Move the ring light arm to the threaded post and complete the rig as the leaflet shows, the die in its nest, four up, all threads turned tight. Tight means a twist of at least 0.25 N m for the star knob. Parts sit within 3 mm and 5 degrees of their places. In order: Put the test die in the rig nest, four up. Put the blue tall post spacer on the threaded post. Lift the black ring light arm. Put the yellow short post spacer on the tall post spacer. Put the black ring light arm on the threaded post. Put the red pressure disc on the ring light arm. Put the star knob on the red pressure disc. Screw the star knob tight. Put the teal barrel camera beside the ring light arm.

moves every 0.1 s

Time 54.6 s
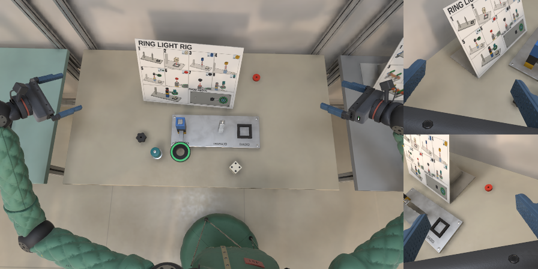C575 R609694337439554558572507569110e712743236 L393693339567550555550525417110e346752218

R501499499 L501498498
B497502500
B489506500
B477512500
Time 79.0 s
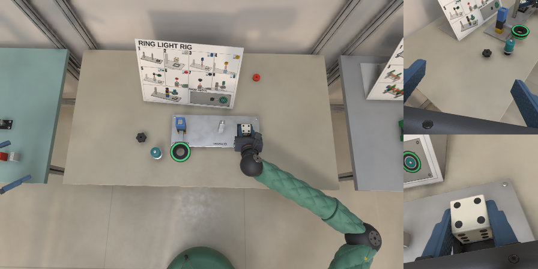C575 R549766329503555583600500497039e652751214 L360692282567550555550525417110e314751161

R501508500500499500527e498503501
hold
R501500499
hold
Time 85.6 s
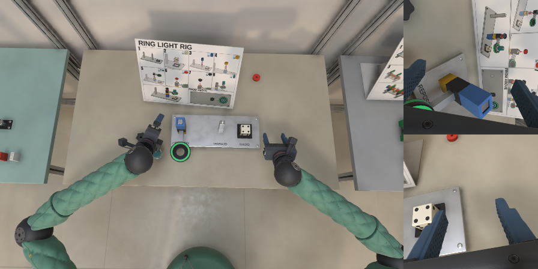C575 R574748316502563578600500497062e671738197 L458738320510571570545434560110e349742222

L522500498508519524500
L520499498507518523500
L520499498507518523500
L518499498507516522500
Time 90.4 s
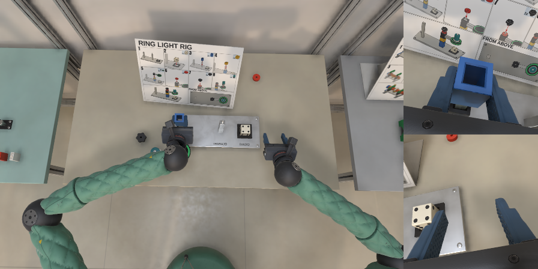C575 R574748315502563578600500498062e671738197 L480734331502555584600499498036e363726236

L528469498
L542479498
L548486498
L551491498
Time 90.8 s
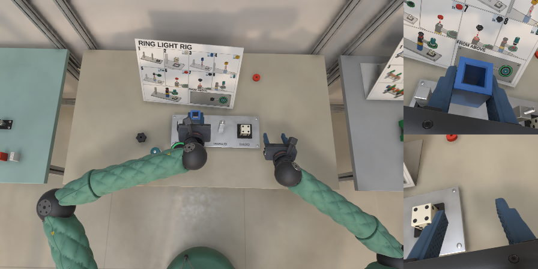C575 R574749316502563578600500497062e671738197 L498726331502555583600499498036e377721244

L550491498501501500500
L548492498
L546494497
L534501497
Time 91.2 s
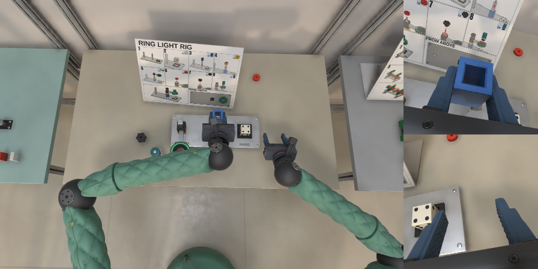C575 R574748316502563578600500498062e671738197 L518724330503555584600499497036e394719252

L522505498
L509505499
hold
hold
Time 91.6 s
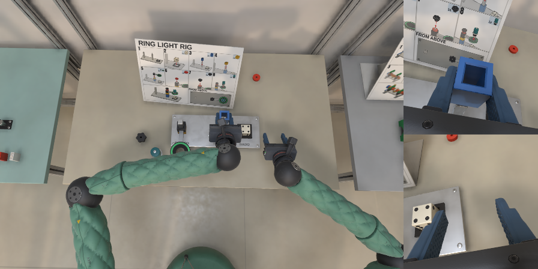C575 R574748316502563578600500498062e670738197 L522726330503555584600499497036e400720254

L499498498
hold
hold
L499505499499500500500
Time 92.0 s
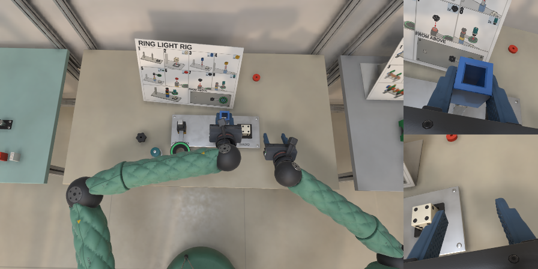C575 R574748316502563578600500497062e671738197 L522726330503555584600499497036e400720254

L499512499
L499515499
L499514498
L499513498
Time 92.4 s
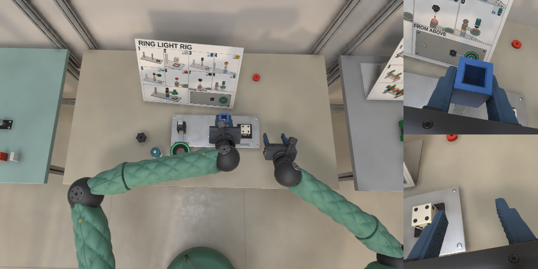C575 R574748316502563578600500498062e671738197 L522733330503555583600499497036e399723254

L499514498
L499517499
L499524499
L499531499
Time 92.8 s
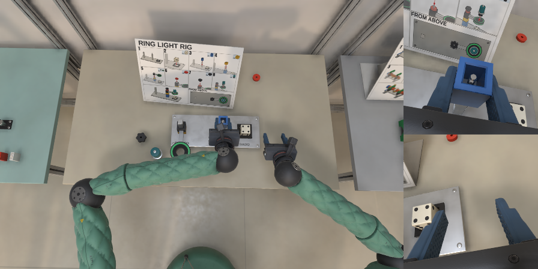C575 R574748316502563578600500498062e671738197 L522742330503555583600499497036e399727253

L499537499
L499539499
L499539499
L499534499
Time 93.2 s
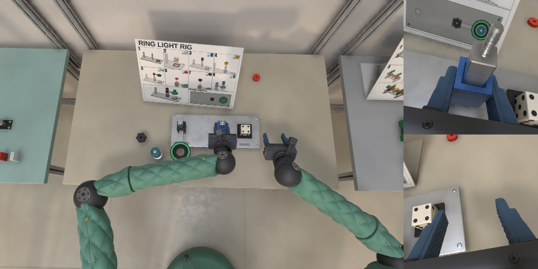C575 R574748316502563578600500498062e671738197 L522759330503555583600499497036e398736252

L499528498500500500500
L499519499
L499510499500500500526
L499504498
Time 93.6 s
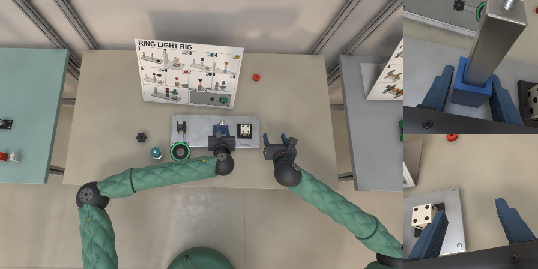C575 R574748316502563578600500498062e671738197 L522767330503555583600500497054e398741252

hold
hold
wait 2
L499492491
L498485481
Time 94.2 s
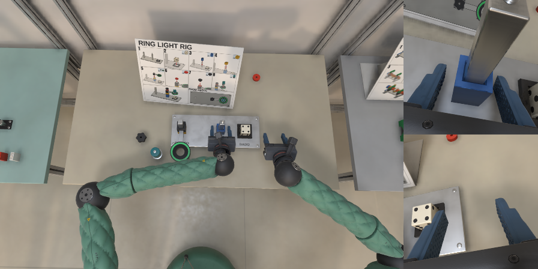C575 R574748316502563578600500498062e671738197 L522766329503555583600500497062e398741251

L493475471
L486469468
L474466479
R497498499 L461466493
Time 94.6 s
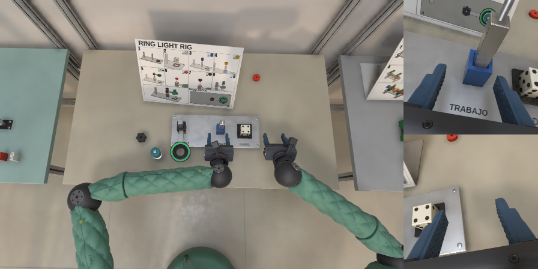C575 R574748315502563578600500498062e671738197 L516755318503555583600500497062e391736250

R488498500 L453466502
R476498500 L451468505
R461499501 L450470506
R449499501e468506537 L449473506e464486480
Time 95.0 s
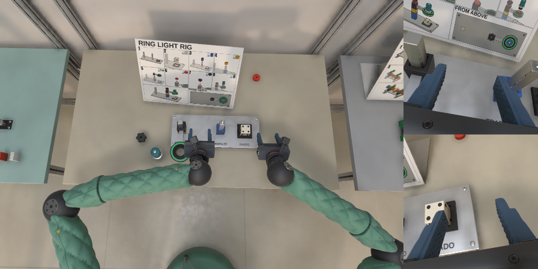C575 R565748316502563578600500498062e666739203 L497742320503555583600500497062e374729243

R443498501e462505540 L447480506e462489479
R442497500e459507540 L445485507
R441498501e457507539 L444491506
R442499501e456505537 L445495506
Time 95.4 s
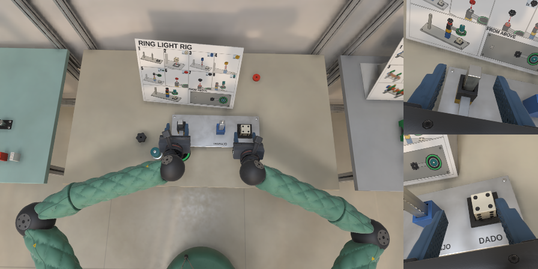C575 R541748317502563578600500497062e650741219 L474736323503555583600500497062e357725231

R442498501e453505536 L445501506
R441499501e452506534 L444506506
R443498501e452504531 L445510506
R444498501e450502529 L447511506
